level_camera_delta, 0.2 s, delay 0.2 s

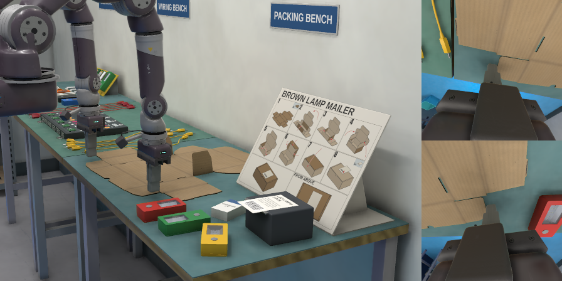R -149 517 1502, -2 100 2, 57 3 -82, 0. L -379 517 1831, 1 100 -3, 57 -3 -82, 0. Base. Camera 546, 0 25 97, 100 0 0

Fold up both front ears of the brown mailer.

R499518499500500500500 L498518499500500500500 B500500500
